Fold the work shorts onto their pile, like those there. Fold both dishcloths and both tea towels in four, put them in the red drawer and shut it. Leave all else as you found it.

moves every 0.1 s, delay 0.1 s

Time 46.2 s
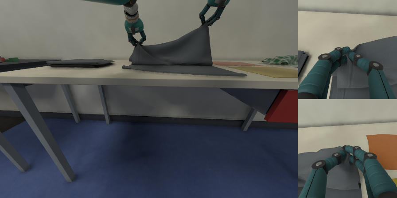C526 R576468414505561579600500493000t500489645i512503648m488503646e597459301 L483491417506561579600500493000t500510644i512498647m488497646e434464311 E500526

R498519468t500514494 L499506482
R498521463501500500500t500516492i500484492m500488494 L498507479501500500500
R498522461501499500500t500519490i500482490m500486493 L498507478501500500500
R498522462501499500500t500522489i500480489m500484492 L498508478501500500500
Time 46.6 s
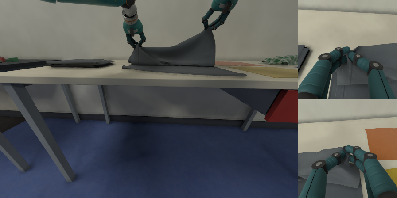C526 R575475402506559580600500493000t500489645i512503648m488504646e608463294 L482493410506560580600500493000t500510644i512498647m488497646e426467310 E500526

R498522464501500500500t500524487i500478488m500482491 L498508479501500500500
R497521467501500500500t500526485i500476486m500480489 L499508480502500500500
R497520470501500500500t500528483i500475485m500480488 L499509482
R498519471501500500500t500525486i500477487m500481490 L498509482501500500500
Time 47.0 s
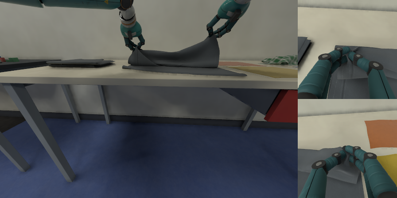C526 R574485386506557582600500493000t500489645i512503648m488503646e619466283 L481497400506558582600500493000t500510644i512498647m488497646e418470308 E500526

R499519472501500500500t500520490i500481490m500486493 L498510482501500500500
R499519472501500500500t500514494i500486494m500491496 L498510482502500500500
R498520471501500500500 L499511481
R498520471501500500500t500514494i500486493 L499512481501500500500
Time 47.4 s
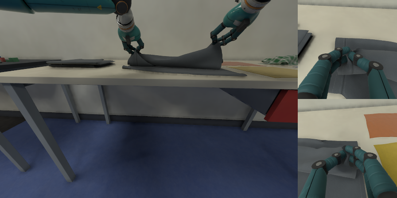C526 R574493373506555583600500493000t500489645i512503648m488504646e625467275 L481501392506556583600500493000t500510644i512498647m488497646e412473306 E500526

R499519473501500500500e508496485 L498512482501500500500
R499515479 L499509486
R499510486 L499507491501499500500
R500505494500500500500 L500504496
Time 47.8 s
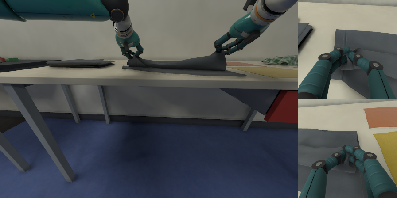C526 R573501362506554584600500493000t500489646i512503648m488504647e629467268 L480506384506554584600500493000t500510644i512498647m488497646e409476304 E500526

L500501499
hold
hold
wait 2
R500500501
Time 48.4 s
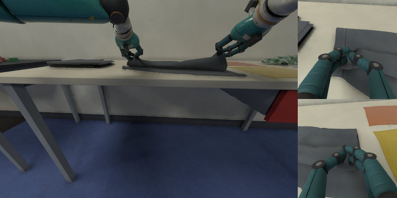C526 R573502360506554584600500493000t500489646i512503648m488504647e630467267 L480507383505554584600500493000t500510644i512498647m488497646e408477304 E500526

hold
hold
hold
R500502498 L500501499
R500504496 L500503498
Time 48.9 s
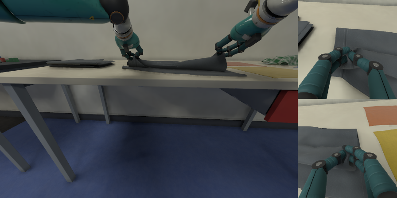C526 R573503360506554584600500493000t500489646i512503648m488504647e630467267 L480507383505554584600500493000t500510644i512498647m488497646e408477304 E500526

R501507494 L499505497
R501508492 L499505496
R500509491 L499505496
R500509491 L499505496
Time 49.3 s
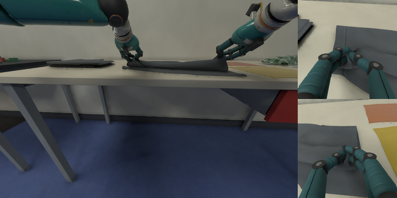C526 R573506357506554584600500493000t500489646i512503648m488504647e631467266 L480509382505554584600500494000t500510644i512498647m488497646e408478304 E500526

R500507493 L499504497
R500505496 L499502498
L500501499
R500501499
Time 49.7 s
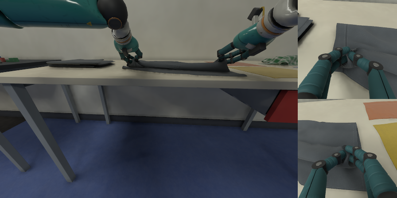C526 R573508355506554584600500493000t500489646i512503648m488504647e631468265 L479510381505554584600500493000t500510644i512498647m488497646e407479303 E500526

hold
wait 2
Rt500511495i500490495m500494497 Lt500492496i500508495m500505496
Rt500497498i500507498m500509499 Lt500505500i500492500m500491500
Rt500481500i500522499m500525500 Lt500520501i500477500m500475501
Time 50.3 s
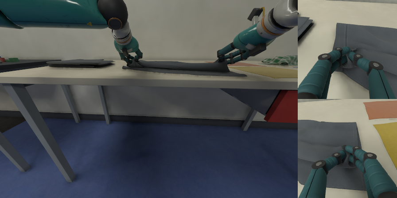C526 R573509355506554584600500493000t500489645i512504648m488504647e631468264 L479510381505554584600500494000t500510644i512498647m488496646e407479303 E500526

Rt500476500i500527499m500529500 Lt500525502i500472500
Rt500480501i500524500m500523501 Lt500520501i500474500m500478500
Rt500491500m500511500 Lt500510500i500485499
hold
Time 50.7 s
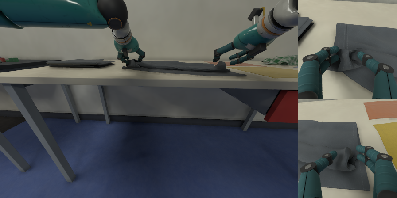C526 R573509355506554584600500493048t500466646i512530647m488532647e631468264 L479510381505554584600500493047t500534646i512469647m488470647e407479303 E500526

Lt500501500i500498500
hold
hold
R501500499 L499500499
R502500498 L498500498
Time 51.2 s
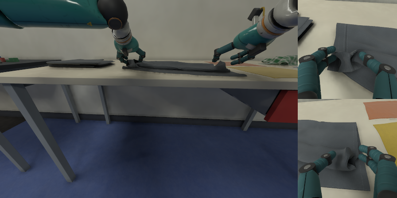C526 R573509354506554584600500493052t500465646i512534647m488534647e631468264 L479510381505554584600500493053t500536646i512466647m488466647e407479303 E500526

R502499497 L497499498
R502499496 L497499497
R502499496 L497499497
R503499497 L497499498
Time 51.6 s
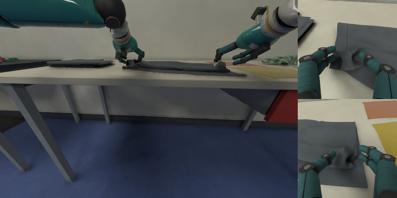C526 R574508353506554584600500493052t500465646i512534647m488534647e632467263 L478510379505554584600500493053t500536646i512466647m488466647e406479302 E500526

R503499497 L497499498
R502499497 L497499497
R502499497 L498500498
L499500499
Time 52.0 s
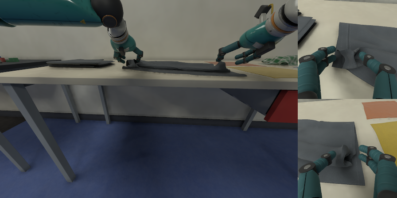C526 R575508352506554584600500493052t500465646i512534647m488534647e633465261 L477509378505554584600500493053t500536646i512466647m488466647e404478302 E500526

hold
hold
R500493497498500500500 L499493497498500500500
R500484495495500500500 L499485492495500500500
R500474495492500500500 L499477490492500500500
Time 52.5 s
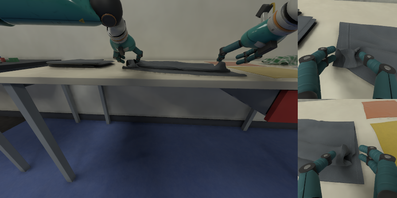C526 R575506351506556583600500493052t500465646i512534647m488534647e633461260 L476507377505556583600500493053t500536646i512466647m488466647e403476302 E500526

R499470497490500501500 L500472491490500501500
R497469501488500501500 L502469495487500501500
R496470506486500501500 L504469499485500501500
R494472513485500501500 L506469500485500501500
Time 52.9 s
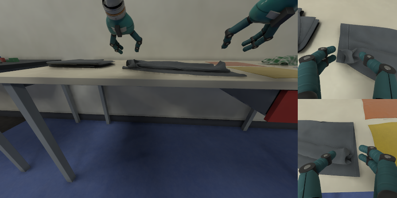C526 R575493350505568573600500493052t500465646i512534647m488534647e631457265 L477495374505569572600500493053t500536646i512466647m488466647e406466304 E500526

R493475517485500501500 L507471501486500501500
R494482515488499501500 L507477502488500501500
R496489511493499501500 L505485501492500500500
R498495506497500500500 L503493500
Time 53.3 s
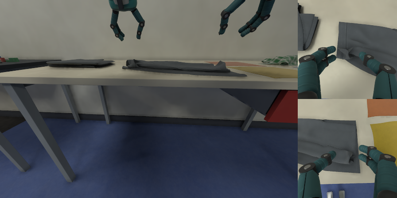C526 R572484355504581559600500494052t500465646i512534647m488534647e625458275 L479485374504581559600500493053t500536646i512466647m488466647e413459307 E500526

hold
L500499500500500500500
hold
R500499500
